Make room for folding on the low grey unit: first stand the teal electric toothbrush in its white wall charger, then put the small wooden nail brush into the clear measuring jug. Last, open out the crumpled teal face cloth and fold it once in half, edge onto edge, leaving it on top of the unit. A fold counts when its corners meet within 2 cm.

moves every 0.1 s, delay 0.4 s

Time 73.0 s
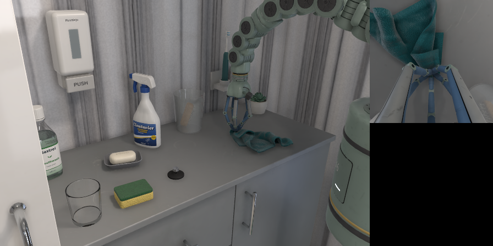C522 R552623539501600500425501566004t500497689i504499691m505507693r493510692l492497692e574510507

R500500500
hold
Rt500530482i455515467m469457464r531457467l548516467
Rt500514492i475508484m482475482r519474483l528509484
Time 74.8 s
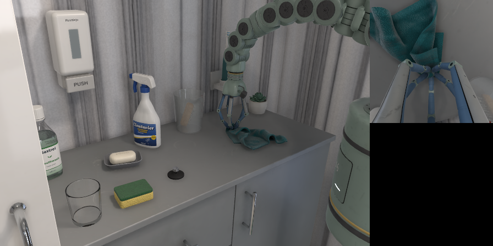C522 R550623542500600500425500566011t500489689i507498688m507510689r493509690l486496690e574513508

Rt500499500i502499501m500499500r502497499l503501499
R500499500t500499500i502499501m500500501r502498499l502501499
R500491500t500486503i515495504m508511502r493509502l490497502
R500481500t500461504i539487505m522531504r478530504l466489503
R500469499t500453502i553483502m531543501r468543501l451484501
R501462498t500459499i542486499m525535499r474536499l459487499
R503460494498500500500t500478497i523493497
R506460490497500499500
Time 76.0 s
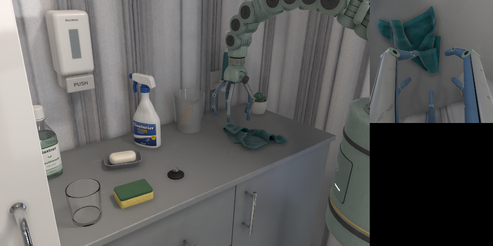C522 R551605541500600500425500566126t500431692i566479692m541556692r460556692l434479692e576496504

R521461464490499497500
R520460465490499497500
R519463468491500497500
R517468471492500498500
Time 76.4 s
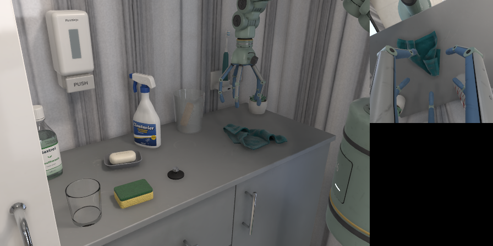C522 R558588528502600492425507566127t500430691i567478691m541557692r459556692l433478692e580480496

R513475479494500498500
R509483485495500498500
R505492492
hold
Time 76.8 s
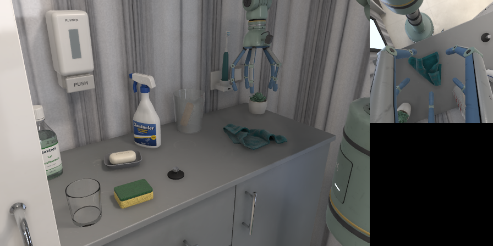C522 R566572513504598480425516564127t500430691i567478691m541557692r459556692l433478692e585467489

hold
hold
hold
hold
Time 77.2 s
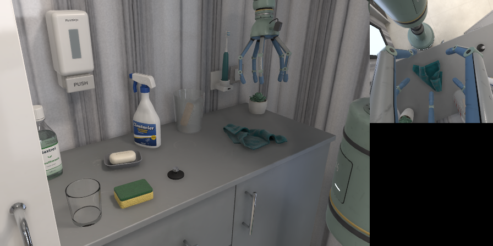C522 R569565508505597476425520563127t500430691i567478691m541557692r459556692l433478692e586464487

hold
hold
hold
hold
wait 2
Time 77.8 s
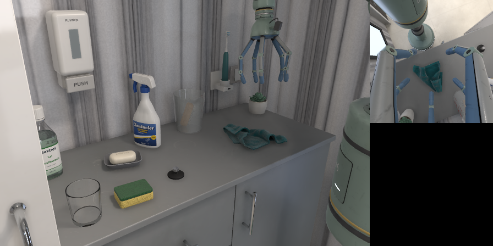C522 R569566508506597475425521563127t500430691i567478691m541557692r459556692l433478692e586464487

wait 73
R500501500500499500500t500504501
R499506500500494501500t500513501i494502500m497496500r503496500l505502500
R498511500501487502500t500516500i489504500m494491500r506491500l510503500
R498518501502480503500t500509500i489504500m493491500r506491500l511503500
R497524501502474504500i489504500m493491500r507491500l511504500
R498527500502471504500i489504500m493491500r507491500l511504500
R497527501503470505500t500502500i489504500m493491500r507491500l511504500
R497526500504470505500t500506500i489504500m493490500r507490500l511504500e490509492
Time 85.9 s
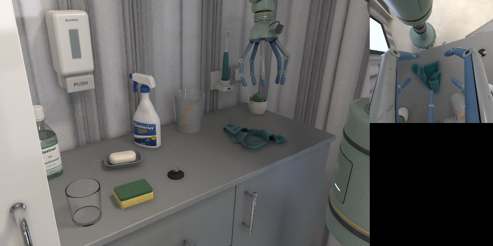C522 R569570508507597478415518549105t500445692i557481691m536549692r464549692l442481692e584466487

R497527500504470505500t500511500i489504500m493490500r507490500l512504500e490510493
R498527501503470505500t500512500i489504500m493490500r507490500l512504500e493511496
R498527500503470505500t500512500i489504500m493490500r508490500l512504500e495511498
R498527501503470505500t500513500i489504500m493490500r507490500l511504500
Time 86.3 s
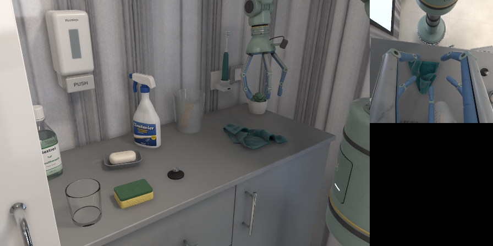C522 R568582508509598484401511509086t500446692i544486691m528538692r472538692l455485692e580471486

R497526501504469505500t500513500i495502500m497495500r504495500l505502500
R498527500503469505500t500506500i496501500m497496500r502497500l504501500
R498527500503470505500t500506500
R497528501503471505500t500506498i492503498m495493498r505493498l509503498
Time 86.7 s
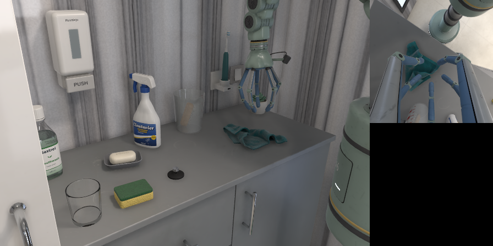C522 R567593509508599492406504466055t500462692i530490692m519526692r482525692l470490692e577476485

R498531501503473504500t500503500i499500500m500500499r500499500l501500500
R500531500502482503500m501501500
R500529500502491502500
R500525501r499501500
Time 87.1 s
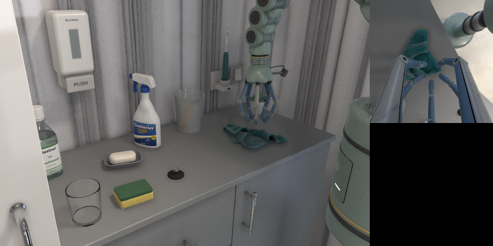C522 R565605510503600498429500429041t500473692i525492691m515521691r484521692l475492691e578482488

R500520500
R500512500
hold
hold
